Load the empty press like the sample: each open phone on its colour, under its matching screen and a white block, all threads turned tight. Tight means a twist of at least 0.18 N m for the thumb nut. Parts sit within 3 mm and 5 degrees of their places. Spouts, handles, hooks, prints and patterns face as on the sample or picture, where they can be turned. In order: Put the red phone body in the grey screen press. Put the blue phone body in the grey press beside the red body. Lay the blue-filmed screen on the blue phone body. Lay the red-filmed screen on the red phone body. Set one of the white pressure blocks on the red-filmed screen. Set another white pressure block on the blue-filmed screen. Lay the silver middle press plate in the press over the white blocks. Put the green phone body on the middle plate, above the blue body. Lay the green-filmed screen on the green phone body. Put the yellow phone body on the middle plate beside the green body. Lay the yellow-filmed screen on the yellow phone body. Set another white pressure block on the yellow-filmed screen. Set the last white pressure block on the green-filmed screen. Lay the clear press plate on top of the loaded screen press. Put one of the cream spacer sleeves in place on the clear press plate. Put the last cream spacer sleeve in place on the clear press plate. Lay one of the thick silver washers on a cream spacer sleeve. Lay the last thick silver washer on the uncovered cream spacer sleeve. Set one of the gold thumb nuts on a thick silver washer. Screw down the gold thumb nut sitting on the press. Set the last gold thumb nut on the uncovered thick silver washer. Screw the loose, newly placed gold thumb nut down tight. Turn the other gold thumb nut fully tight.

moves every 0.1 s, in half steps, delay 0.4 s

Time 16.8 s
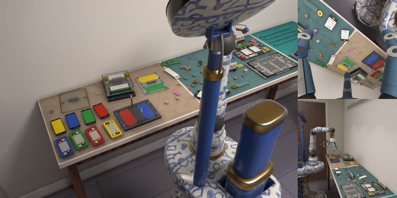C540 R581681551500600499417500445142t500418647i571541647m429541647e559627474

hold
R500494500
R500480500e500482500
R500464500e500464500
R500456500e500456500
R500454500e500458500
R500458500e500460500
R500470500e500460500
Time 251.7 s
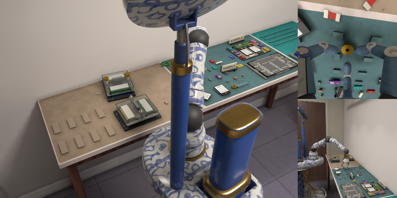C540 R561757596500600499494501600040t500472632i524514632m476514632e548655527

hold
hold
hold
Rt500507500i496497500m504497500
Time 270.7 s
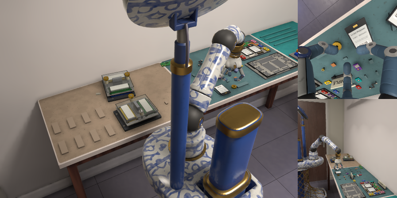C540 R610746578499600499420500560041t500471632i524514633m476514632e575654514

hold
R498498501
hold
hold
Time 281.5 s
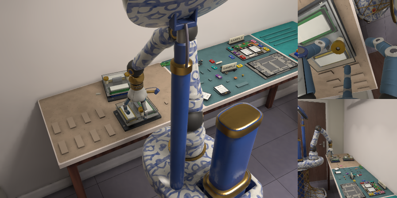C540 R481738511500600500456500410084t500450646i543525646m457525647e527616478

R497500472t500503500
R487500475t500504500
R478500480t500505500
R471500488t500506500
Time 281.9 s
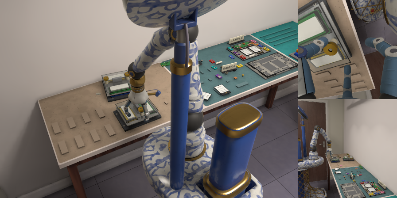C540 R483738506500600500456500410086t500447647i543525646m457525647e526615473

R466500500
R467500511t500501500
R474500516t500499500
R483500523t500497500
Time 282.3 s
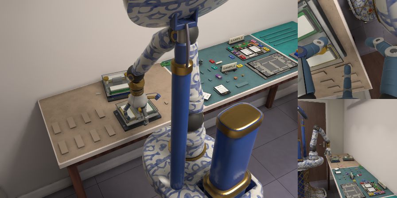C540 R481738500501600500455501411084t500450647i543525646m457525647e525615472

R490500528t500496500
R500500530t500494501
R510500527t500492501
R520500521t500492501
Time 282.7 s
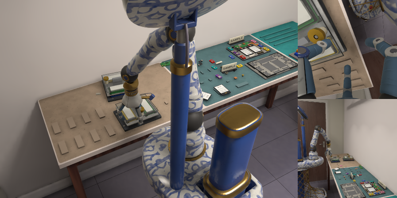C540 R475738502501600500456500410081t500455646i543525646m457525647e524616478

R526500515t500492500
R532500505
R532500496
R525500487t500501500
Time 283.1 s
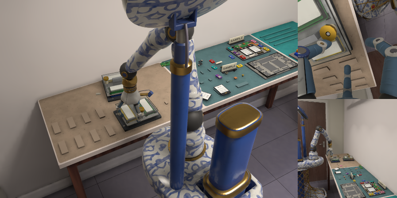C540 R474738508500600500456500410082t500453647i543525646m457525647e525617481

R517500482t500503500
R512500476
R504500473t500504500
R494500472t500505500
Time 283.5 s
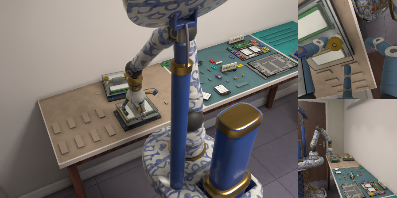C540 R481738509500600500456500410087t500446647i543525646m457525647e526616477

R485498476t500506500
R475498484t500507500
R468500492
R465500503t500503500
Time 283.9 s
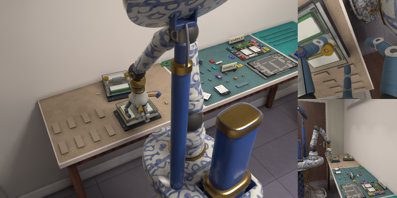C540 R483738504500600500456500410087t500446647i543525646m457525647e526615472

R468500512
R479500520t500498500
R486502525t500497500
R495500525t500495500
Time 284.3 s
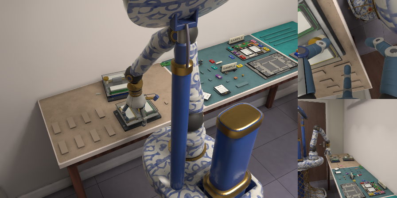C540 R478738500501600500455501411081t500454647i543525646m457525647e525615474

R503500528t500494500
R516500526t500492500
R524500519t500492500
R528500510t500493500
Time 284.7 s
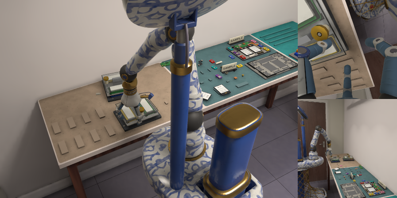C540 R474738505501600500456500410080t500456646i543525646m457525647e524617480

R532500501t500496500
R529500491
R524500485t500500501
R516498478t500502500
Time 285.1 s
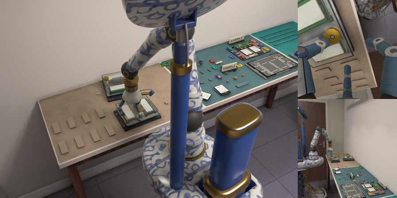C540 R476738510500600500457500410085t500448646i543525646m457525647e525617481

R509498475t500504500
R499500473t500505500
R490500473t500506500
R480500479t500507500
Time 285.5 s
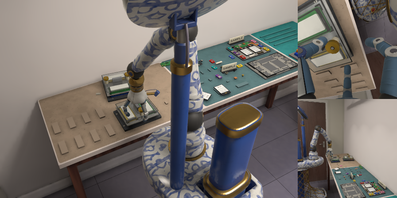C540 R482738507500600500456500410087t500446647i543525646m457525647e527615475

R472500486t500508500
R466500496t500509500
R460500506t500512500
R455500517t500515499
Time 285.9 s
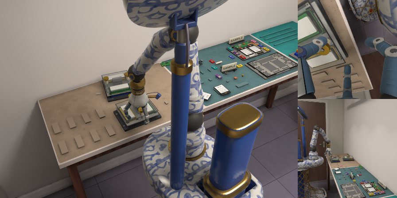C540 R482738502501600500455500411087t500445647i543525646m457525647e526615472

R453500527t500517499
R454500538t500519499
R491504505499500498500t500516499i503502500m497501500 B500500500
hold
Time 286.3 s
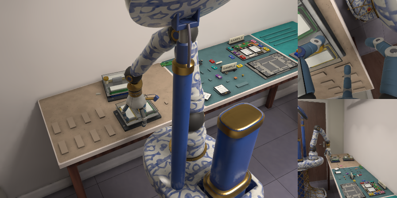C540 R480739500503600499451501413090t500441647i543525646m457525647e525616476

Rt500507499
Rt500493501
Rt500490501
Rt500491501
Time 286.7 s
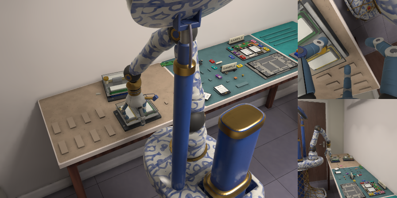C540 R479739501505600498443501418082t500455646i544526647m456526647e524616477

R502500499t500490501
R505500493t500490500
R506500490t500489500
R503500494t500491500
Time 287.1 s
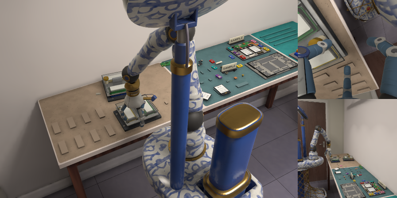C540 R478739501504600498447501415085t500455646i546527646m454526647e524616477

Rt500495500
Rt500502500
Rt500504500
Rt500504500
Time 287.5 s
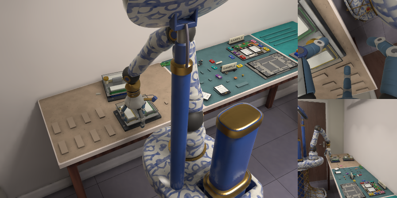C540 R479739500504600499448501415091t500445646i546527646m454526647e524615475

R504498507502500504500
R507496517504500507500
R510496524
R514496526
R510498531
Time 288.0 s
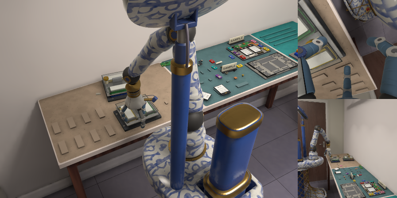C540 R479739500504600499448501415090t500446647i546527646m454526647e525615475

R503498535t500491500
R488498533501500502500t500490500
R477500526t500494500
R475500513t500499500
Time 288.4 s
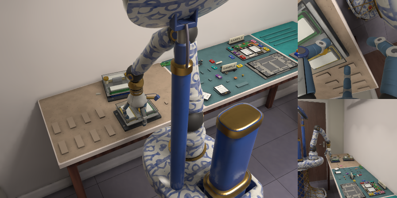C540 R482739504501600499448500415085t500455646i546527646m454526647e526615475

R473500505t500502500
R472500494t500503500
R476500485
R483498477t500502500
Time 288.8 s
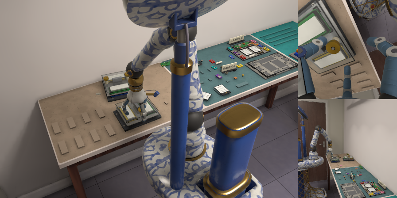C540 R479738510500600500447500415092t500444646i546527646m454526647e525617480

R492498472t500504500
R502500470
R514500467t500507500
R530500471t500506500
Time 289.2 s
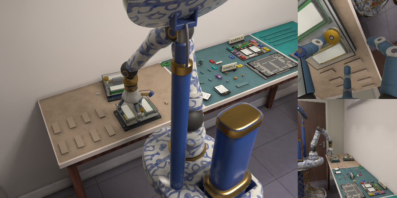C540 R474739508501600500448500415092t500443646i546527646m454526647e523617482

R538500482
R533500498t500497501
R530500509t500494501
R526500520t500491501
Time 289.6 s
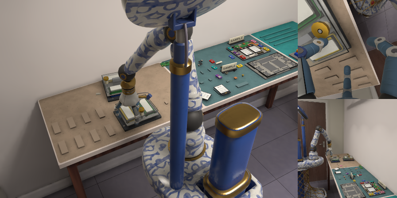C540 R473738503500600500449501414087t500452646i546527646m454526647e524616477

R520500528t500489500
R508500532t500488500
R497500533t500489500
R496500534
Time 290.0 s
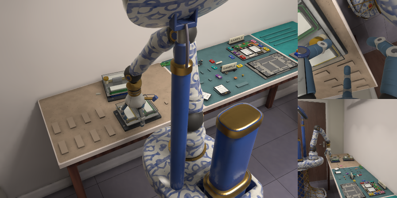C540 R480738502500600500448500415084t500455646i546527646m454526647e526615473

R501500536t500499500
R510500536t500504500
R517500536
R515500524t500504500
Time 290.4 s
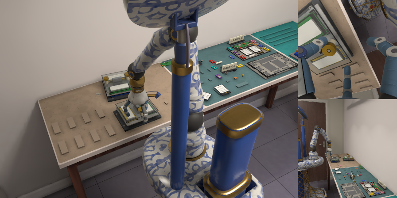C540 R481738509500600500447500415092t500443647i546527646m454526647e526616478

hold
hold
hold
R500502500t500502500i498499500m502499500
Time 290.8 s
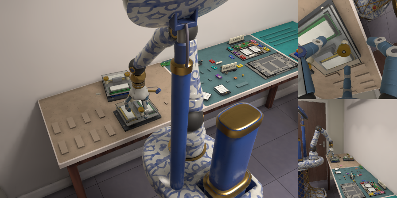C540 R484738516500600499448500415091t500446647i546527646m454526647e527617481

R500504500t500507500i493496500m507496500
R500506500t500512496i490494496m511494496
R500508500t500512494i490494494m511494494
R500508500t500511491i490494490m510494490
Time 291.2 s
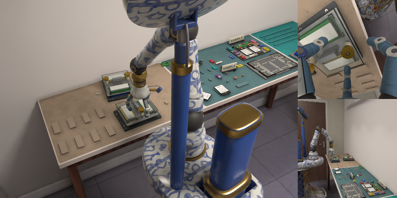C540 R484738516500600500448500415090t500447647i546527646m454526647e527617481

R500508500t500512489i489493489m511494489
R502508499t500511492i490494492m510495492
R502506499t500508495i491495496m509495496
R500506500i498499498m502499498
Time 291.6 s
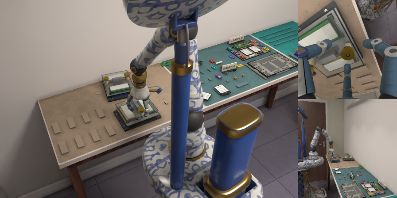C540 R484740516500600500448500415065t500460642i535520642m465520642e527617483

R500508500t500502499i496498499m503498499
R500508500t500503500
R499508498t500495503i496498499m504497499
R500508500t500504497i488493494m512493494
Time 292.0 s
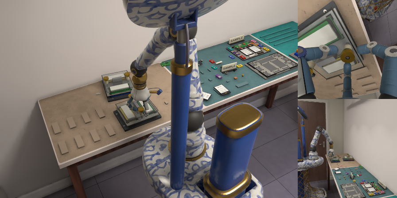C540 R484742516500600500448500415039t500472633i524514633m477514633e527618484

R500508500t500503498i497498499m503498499
R500508500t500504498i502501501m498501501
R501508502t500501501i504503503m496503503
Ri504503502m496503502
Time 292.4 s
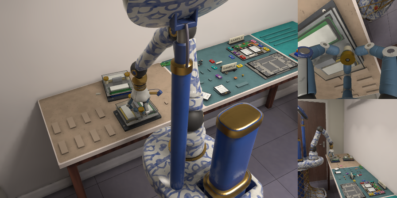C540 R484744516500600500448500415035t500472634i521512632m479512632e526619486

R500502500i502501501m498501501
hold
hold
Rt500503500i497499500m503499500
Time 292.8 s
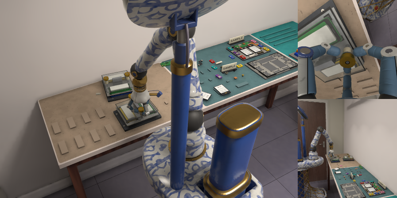C540 R484745516500600500448500415032t500476632i520512632m480512632e526619488

R501500497t500505500i495498500m505498500
Rt500505500m505497500
Rt500504500i496497500m505497500
Rt500503500i497498500
Rt500500499i497498498m503498498
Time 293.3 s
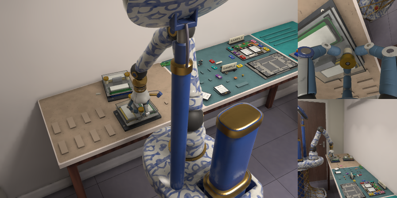C540 R484746516500600500448500415029t500478633i520512633m480512633e526619488

Rt500501499i497498498m503498498
Rt500500499
Rt500502499
R500498500
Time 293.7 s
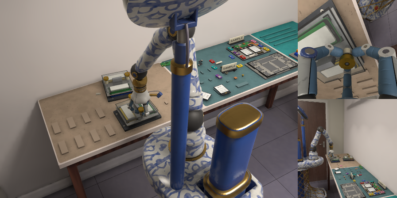C540 R484746516500600500448500415021t500482633i516509633m484509633e526619488

hold
hold
hold
hold
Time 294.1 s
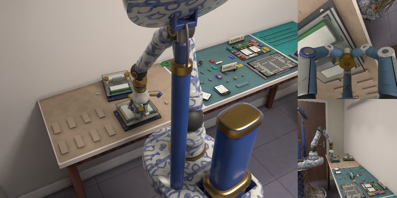C540 R484746516500600500448500415020t500482632i515508632m485509632e526619487

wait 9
Rt500501500i499499500m502499499
R500500500t500501500i499500500m501500500
Rt500499500i501500500m499500500
Rt500498500i501501500m498501500
Rt500497500i502501500m498501500
Rt500497500i503502500m497502500
Rt500493500i507504500m493504500
Rt500488501i511507501m489506501
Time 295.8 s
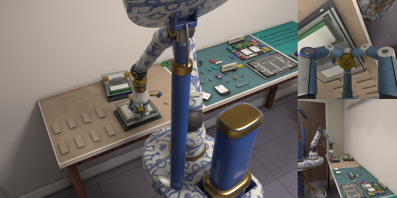C540 R484746516500600500448500415021t500481632i516509632m484509633e526619488

Rt500486506i514509508m486508508
Rt500484513i515509513m485509513
Rt500483512i515509511m483510512
Ri512507507
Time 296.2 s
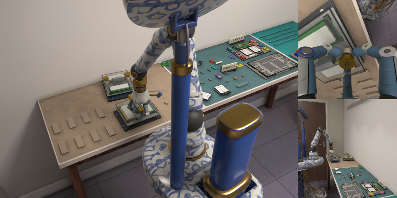C540 R484746516500600500448500415031t500476632i520511632m480512633e526619488

hold
Rt500495500m494504501
Rt500492500i499500500m497502501
Rt500498501i482489497m515491498
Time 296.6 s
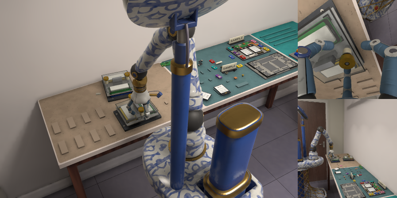C540 R484745516500600500448500415071t500457645i538522645m463522645e526619487

Rt500499501i501500500m497502501
Rm495502501
Rt500501500i509506501m489506501
Rt500501500m489506501
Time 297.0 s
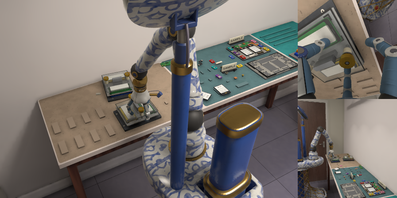C540 R484745516500600500448500415082t500449646i542525646m459524646e526619487

Rm490505501
Ri501500500
Rm493504501
hold
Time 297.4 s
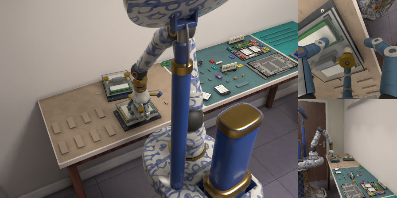C540 R484745516500600500448500415081t500450647i542524646m460523646e526619487

hold
R500500500
R500496500m497502500
R499490498
R499486498m503498500
R500484500m504497500
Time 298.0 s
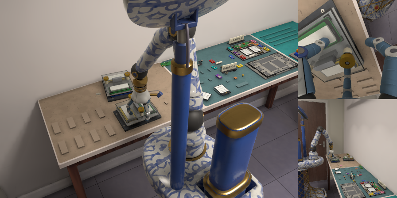C540 R484745516499600500448500415086t500450647i543525646m454526647e526619487

R501482502m504497500
R500484500
R500486500m502499500
R500488500
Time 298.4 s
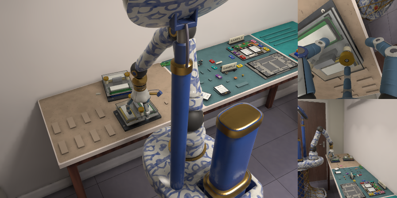C540 R484743516500600500448500415087t500450647i543525646m453527647e527618484

R500492500
R498494501
R497496499
R495498491
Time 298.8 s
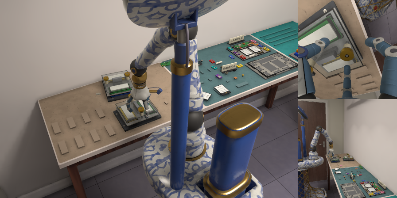C540 R484739516500600500448500415084t500450647i543525646m456525647e527617481

R492500486
R489500483
R489500483
R492500486
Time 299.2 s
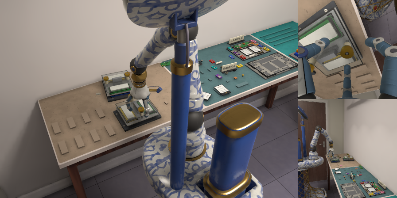C540 R484738516500600500448500415084t500450647i543525646m456525647e527617480

R495500491
hold
hold
R500500491
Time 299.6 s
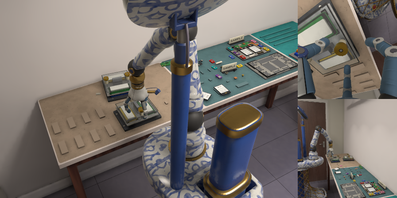C540 R481738512500600500448500415084t500450647i543525646m456525647e526616479

R501500481
R505500475
R506500474
R503500471
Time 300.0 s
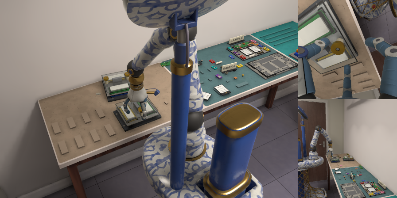C540 R481738511500600500448500415084t500450647i543525646m456525647e526616479

R494498472
R485500476
R477500483t500504500
R469500494t500505500
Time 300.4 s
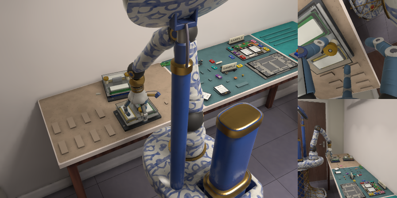C540 R482738506500600500448500415086t500448647i543525646m456525647e526615474

R466500504t500504500
R469500514
R477500521t500498500
R486500525t500496500
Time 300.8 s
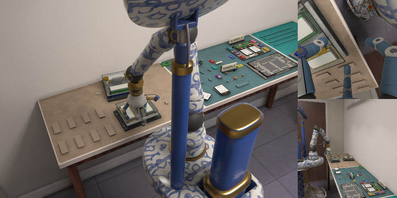C540 R479738501501600500447500415084t500450647i543525646m456525647e525615474

R493500529t500495500
R504500529t500493500
R516502526t500492501
R526502518t500491501
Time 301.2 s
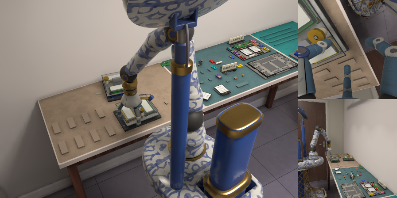C540 R473738504501600500447500415080t500455646i543525646m456525647e523617479

R531500511t500491501
R534500500
R531500490
R523500483t500501500
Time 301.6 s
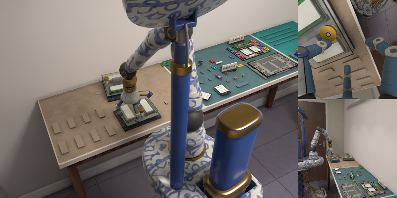C540 R474739509500600500448500414082t500453646i543525646m456525647e524617482

R516500478t500504500
R506500474
R499500473
R489500474t500504499
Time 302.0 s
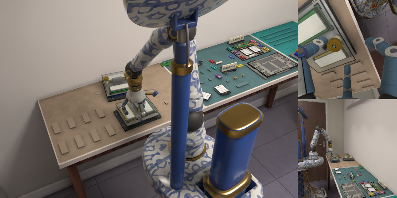C540 R481739509500600500448500415087t500446647i543525646m456525647e526616477

R479500477t500506499
R470500486t500508499
R466498496t500511500
R462498509t500514500
